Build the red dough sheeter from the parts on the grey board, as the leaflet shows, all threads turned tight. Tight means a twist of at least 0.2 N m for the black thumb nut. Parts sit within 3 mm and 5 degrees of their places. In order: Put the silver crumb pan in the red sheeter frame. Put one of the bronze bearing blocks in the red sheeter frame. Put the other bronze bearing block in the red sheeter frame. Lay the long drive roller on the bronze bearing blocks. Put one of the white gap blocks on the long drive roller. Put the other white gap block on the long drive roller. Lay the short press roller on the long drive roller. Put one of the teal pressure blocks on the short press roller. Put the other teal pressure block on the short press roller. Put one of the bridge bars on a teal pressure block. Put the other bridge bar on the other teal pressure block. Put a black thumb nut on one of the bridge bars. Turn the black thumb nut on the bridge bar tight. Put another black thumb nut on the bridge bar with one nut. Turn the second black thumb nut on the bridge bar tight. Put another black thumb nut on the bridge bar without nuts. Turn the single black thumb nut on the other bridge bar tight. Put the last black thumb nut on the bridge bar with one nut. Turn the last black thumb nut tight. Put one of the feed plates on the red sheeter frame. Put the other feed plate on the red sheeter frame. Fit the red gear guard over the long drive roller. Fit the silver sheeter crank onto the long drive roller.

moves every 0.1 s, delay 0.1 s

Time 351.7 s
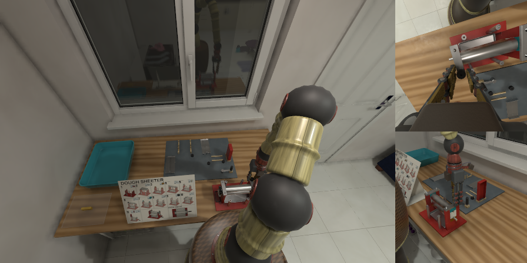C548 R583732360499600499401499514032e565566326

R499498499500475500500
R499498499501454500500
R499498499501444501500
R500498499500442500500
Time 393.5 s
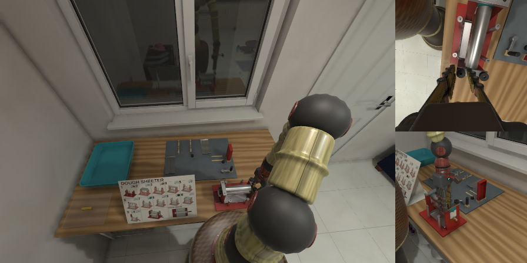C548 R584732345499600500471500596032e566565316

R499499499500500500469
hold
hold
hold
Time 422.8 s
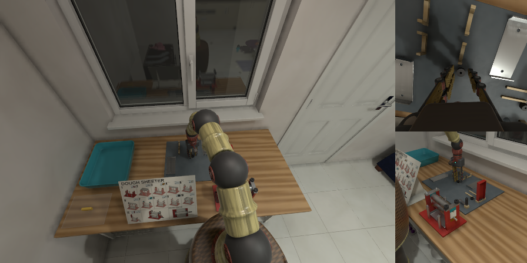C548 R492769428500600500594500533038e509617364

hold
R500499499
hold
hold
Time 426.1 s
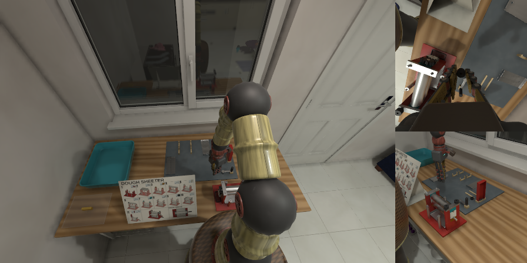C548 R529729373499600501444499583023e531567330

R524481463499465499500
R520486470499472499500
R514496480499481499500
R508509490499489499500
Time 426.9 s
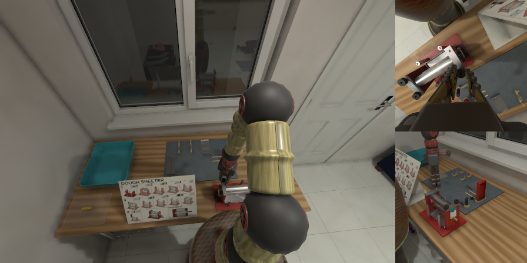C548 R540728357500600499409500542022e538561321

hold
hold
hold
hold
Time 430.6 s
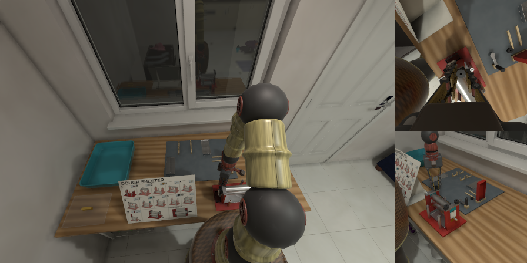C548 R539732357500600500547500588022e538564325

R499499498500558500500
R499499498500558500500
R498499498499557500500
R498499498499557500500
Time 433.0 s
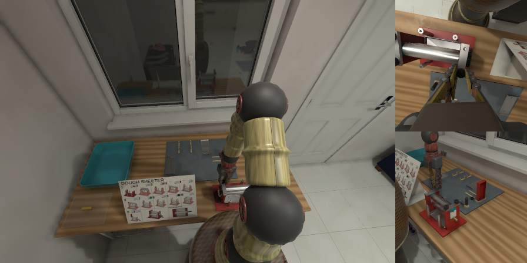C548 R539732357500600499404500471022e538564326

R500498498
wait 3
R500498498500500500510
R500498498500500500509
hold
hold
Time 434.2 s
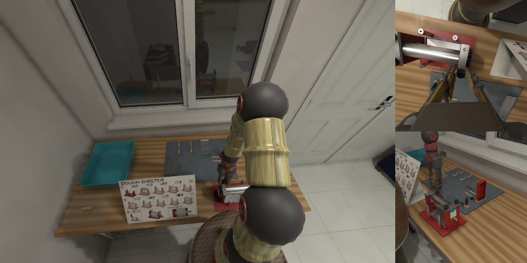C548 R539732357500600499404500470031e538564326

R499499499500460500500
R499499499500449500500
R500499499500445501500
R500499499500443501500
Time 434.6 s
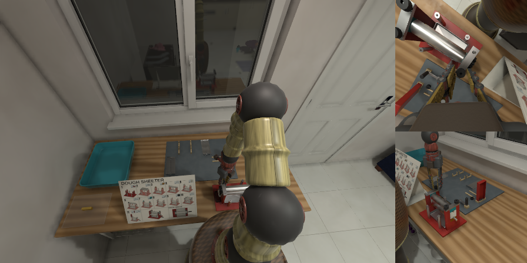C548 R539732357500600499431499427031e537564326

R500498499500442501500
R500498498501441500500
R500498498501441500500
R500499498500441500500
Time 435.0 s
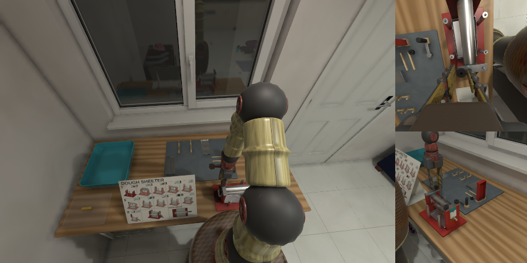C548 R539732357500600499510499401031e537564325

R500499500500442500500
R500499500500442501500
R500498499500441501500
R500498498500441500500
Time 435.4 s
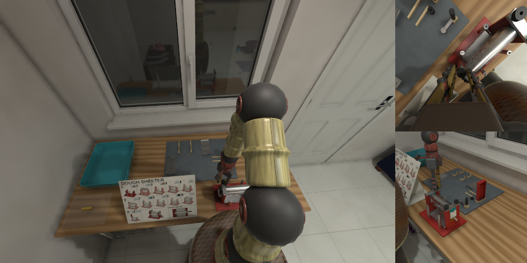C548 R539733357500600499583500444031e538564326

R500498499500442500500
R500499499500442500500
R500499499501441500500
R500499499501441501500
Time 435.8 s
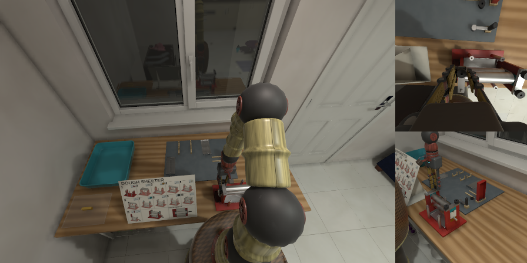C548 R539732357500600499596500527031e538564326

R500498499500442500500
R500498499500442500500
R500498499500441500500
R500499499500441500500
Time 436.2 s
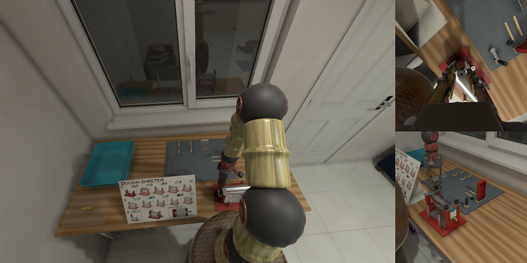C548 R539732357500600499541501591031e537564325

R500499499501441501500
R500498499500442501500
R500498499500443500500
R500499499501459500500
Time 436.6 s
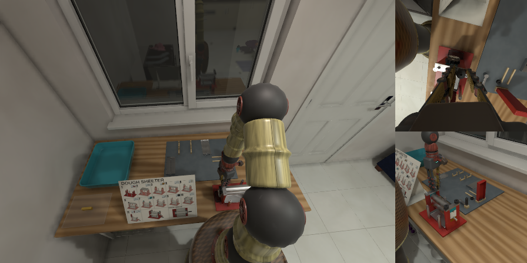C548 R539732357500600499456501590031e538564325

R500499499501482500500
R500498498500496500500
hold
R500499499500500500469
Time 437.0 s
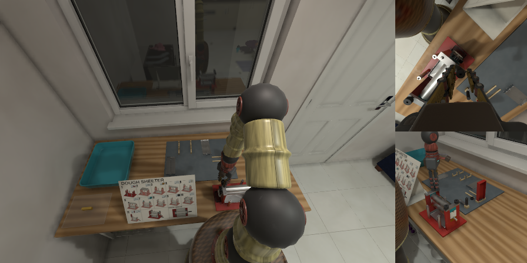C548 R539732357500600499426500567031e538564325

R500499499
hold
hold
hold
hold
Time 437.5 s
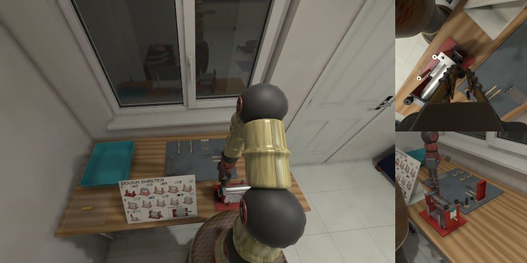C548 R539733357500600499426501567024e538564325

hold
hold
R500498499500501500500
R500498499500518500500
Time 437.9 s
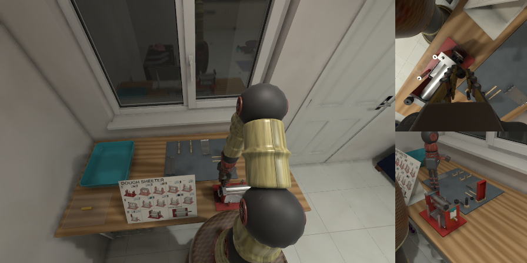C548 R539733357500600499426501567023e537564325

R500499499500541500500
R500499499500555500500
R500499499500558499500
R500499498500559499500
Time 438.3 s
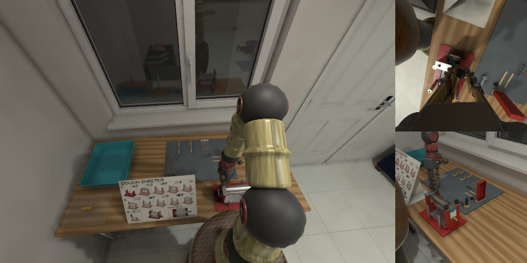C548 R539733357499600499479501598022e538564325

R500499498500559500500
R500499498500559500500
R500499498499558500500
R500499498499558500500
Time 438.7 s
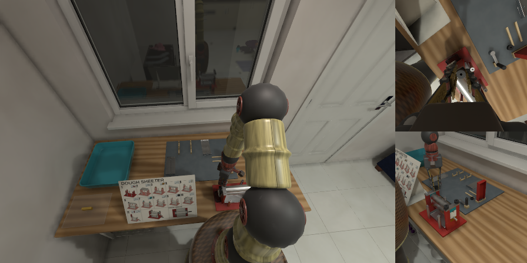C548 R539733357500600500552500585022e538564325

R500499497500559500500
R500499497499559500500
R500499497499559500500
R499499497499559500500
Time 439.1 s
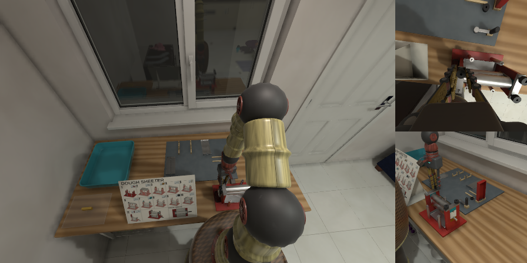C548 R539733357500600500599500515022e538564325

R499499497500559500500
R499499497500559500500
R499499497499558500500
R498499498499558500500
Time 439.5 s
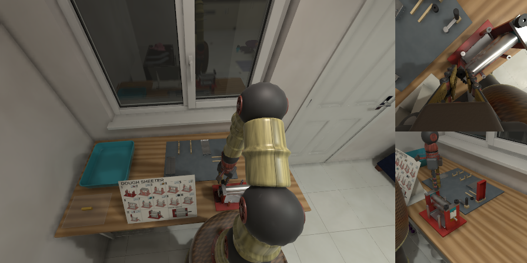C548 R539733357500600500567500426022e537564326

R498499498500559500500
R498499498500559500500
R498499498499559500500
R498499498499559500500
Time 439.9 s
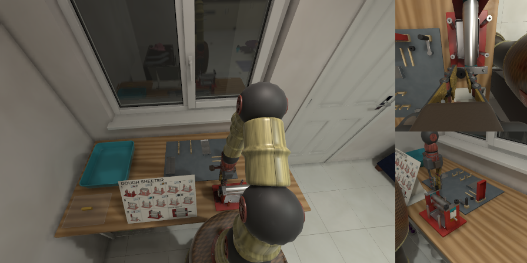C548 R539733357500600500497500400022e537564326

R498499499499559500500
R498499499500559500500
R499499499500558500500
R499499499500541500500
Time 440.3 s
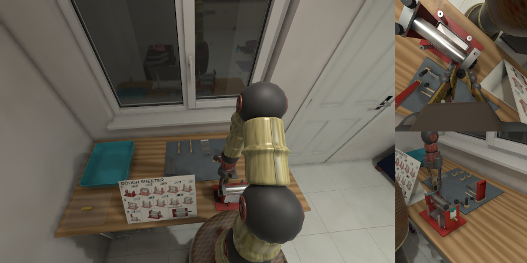C548 R539733357500600499421500438022e537564327

R499499499500518500500
hold
hold
R499499499500499500510
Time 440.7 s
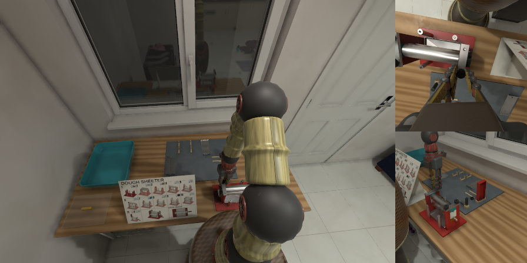C548 R539733357500600499404500472022e538564327

R499499499500499500509
hold
hold
hold
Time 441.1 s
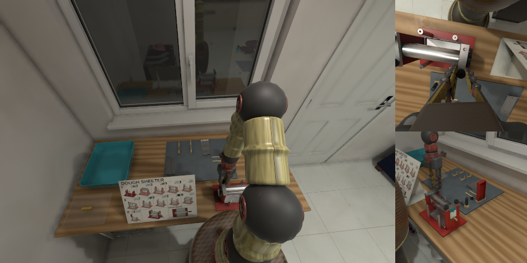C548 R539733357500600499404500471022e537564327

hold
R500498499500493500500
R500498499500471500500
R500498499500451501500
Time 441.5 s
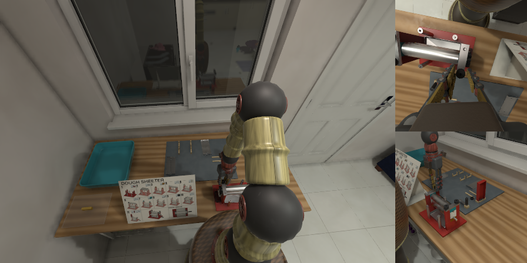C548 R539733357500600499407500462032e538564327

R500499499500443501500
R500499499500441500500
R500498499500441500500
R500498499500442501500
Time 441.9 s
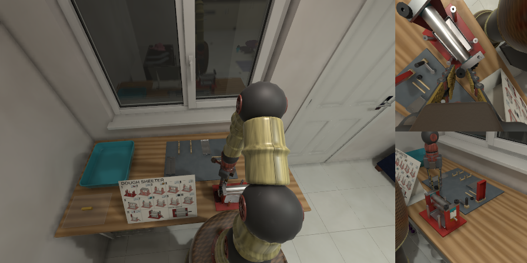C548 R539733357500600499457499410032e537564327

R500499498500442501500
R500499498500441500500
R500498499501441500500
R500498499500442501500
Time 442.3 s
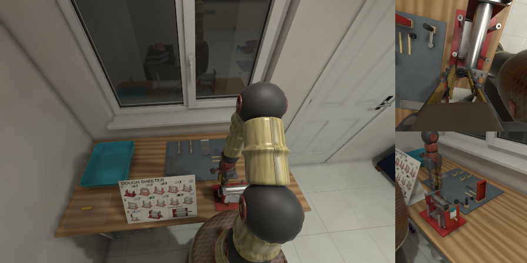C548 R539733357500600499541499409032e537564326

R500499499500442501500
R500499499500441500500
R500499499500441500500
R500498499500442500500
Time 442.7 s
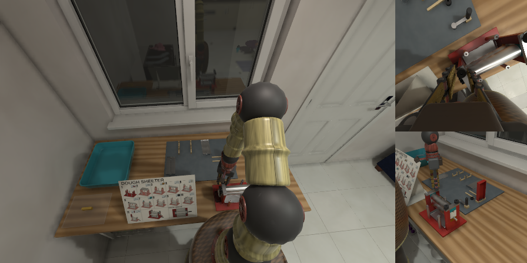C548 R539733357500600499596500473032e538564326

R500498498500442501500
R500498498500441501500
R501499499501441500500
R500499499501442500500
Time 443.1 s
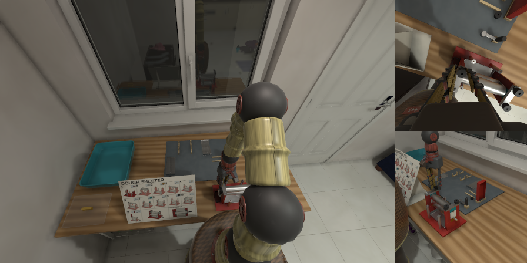C548 R539733357500600499583501556032e538564326

R500499499500442500500
R500498499500441500500
R500498499500441501500
R500499499500442501500
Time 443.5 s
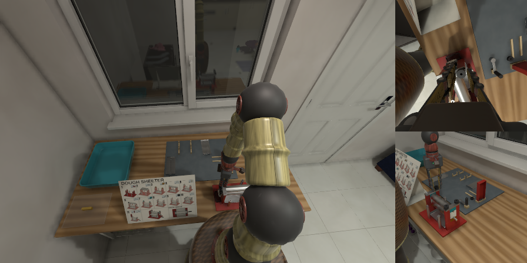C548 R539733357500600499510501600032e538564326

R500499499500442500500
R500498498501449500500
R500498499501470500500
R500499499500490500500
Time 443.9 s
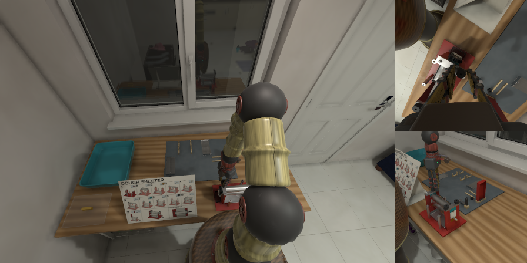C548 R539733357500600499433501574032e538564326

hold
hold
R500498498500501500469
R500498498
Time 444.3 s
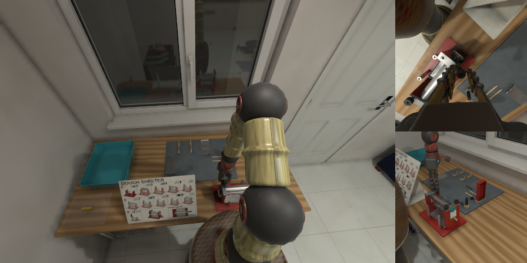C548 R539733357500600499427501568032e538564326

hold
hold
hold
hold
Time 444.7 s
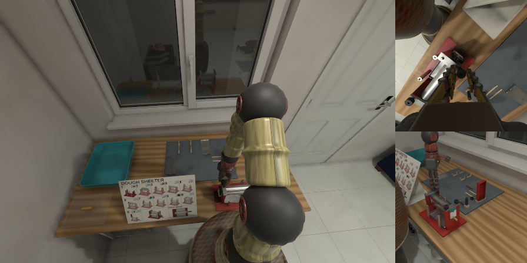C548 R539733357500600499427501569025e538564326

hold
hold
hold
hold
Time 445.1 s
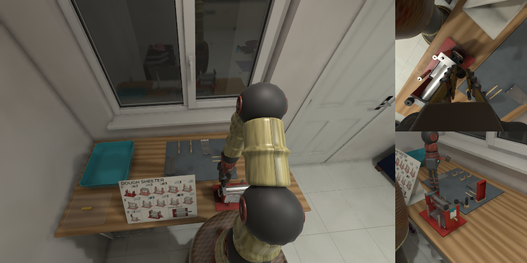C548 R539733357500600499427501569023e538564326

R500499499500507500500
R500499499500529500500
R500499498500549500500
R500499498500557500500
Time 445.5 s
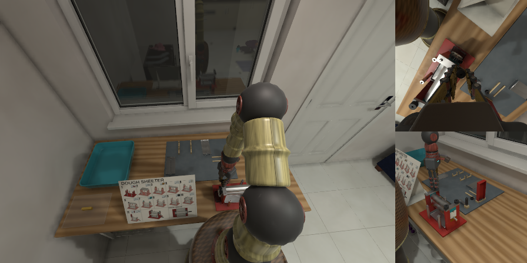C548 R539733357500600499441501581022e538564326

R500499498500558499500
R500499498500558499500
R500499498500558500500
R500499498500559500500
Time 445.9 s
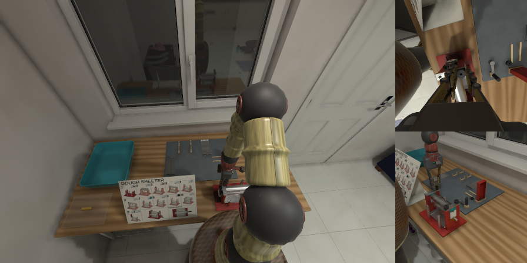C548 R539733357500600499522501597022e538564326

R500499498500559500500
R500499498500558500500
R500499497500558500500
R499499497499559500500
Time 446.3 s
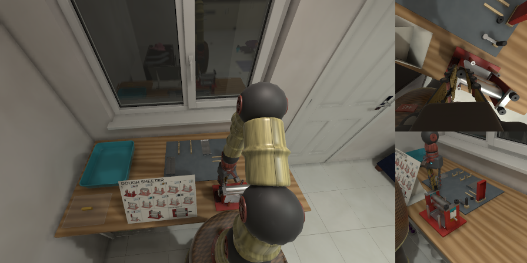C548 R539733357500600500589500546022e538564326

R499499497499559500500
R499499497500558500500
R499499497500558500500
R499499498499559500500
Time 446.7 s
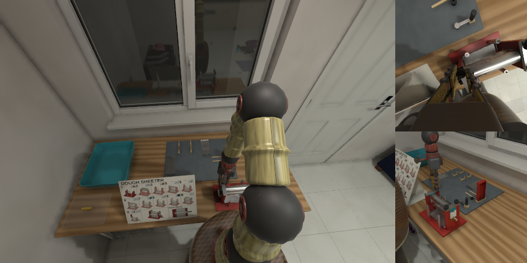C548 R539733357500600500592500461022e538564326

R499499498499559500500
R499499498500558500500
R499499498500558500500e498501500
R499499498500559500500
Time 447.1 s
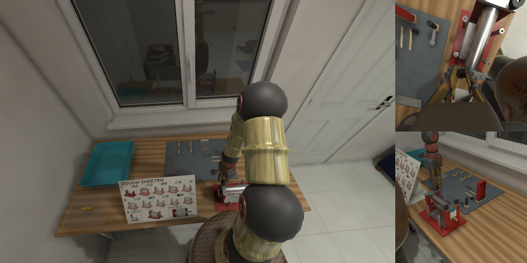C548 R539733357500600499530500404022e538564327

R499498498500559500500
R499498498499558500500
R499499499499558500500
R499499499499559500500
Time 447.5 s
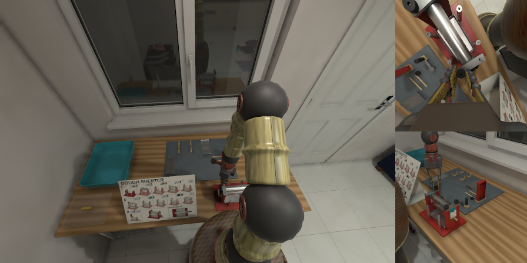C548 R539732357500600500446499416022e538564326

R499499499499552500500
R499499499500530500500
hold
hold
